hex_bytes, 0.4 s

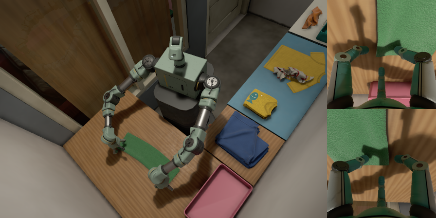R -574 1390 440, -11 99 8, -91 -7 -41, 68, tips 0 -42 147, 36 21 147, -36 21 147. L -207 1390 157, 10 99 -9, 19 7 98, 67, tips 0 42 146, 36 -21 147, -36 -21 146. Base. Camera 2204, -14 88 45, 99 16 0

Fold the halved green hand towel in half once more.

79780973580F8297108628008008008008008008008008007F880E72D83582C79D6F18008547FB8487D08047C27E3802800800800
